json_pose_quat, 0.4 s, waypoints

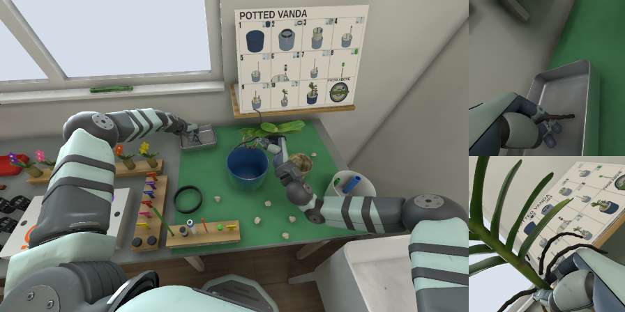R 527 55 1053, 15 95 27, 97 -20 17, 0, tips 11 33 104, 15 39 104, 5 38 52, -9 37 47. L 654 344 821, 0 -1 -100, -98 18 0, 0, tips 13 -53 96, 19 -41 104, 4 -31 100, -9 -36 47. Base. Head 15 51. Camera 129 21 1445, 60 16 -78, 25 -97 0
{"right": {"position": [0.527, 0.055, 1.053], "rotation": [0.462, -0.424, -0.430, -0.649], "gripper": 0.000, "thumb": [0.011, 0.033, 0.104], "index": [0.015, 0.039, 0.104], "middle": [0.005, 0.038, 0.052], "ring": [-0.009, 0.037, 0.047]}, "left": {"position": [0.654, 0.344, 0.821], "rotation": [0.006, 0.640, -0.768, 0.003], "gripper": 0.000, "thumb": [0.013, -0.053, 0.096], "index": [0.019, -0.041, 0.104], "middle": [0.004, -0.031, 0.100], "ring": [-0.009, -0.036, 0.047]}, "base": [0.000, 0.000, 0.000], "head": [0.255, 0.895]}

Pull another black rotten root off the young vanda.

{"right": {"position": [0.516, 0.032, 1.050], "rotation": [0.520, -0.406, -0.515, -0.547], "thumb": [0.018, 0.054, 0.095], "index": [0.018, 0.024, 0.096], "middle": [0.005, 0.038, 0.053], "ring": [-0.009, 0.036, 0.047]}, "left": {"position": [0.637, 0.323, 0.878], "rotation": [0.048, 0.639, -0.768, -0.007], "gripper": 0.016, "thumb": [0.012, -0.025, 0.104], "index": [0.020, -0.054, 0.105], "middle": [0.005, -0.053, 0.105], "ring": [-0.009, -0.034, 0.055]}}
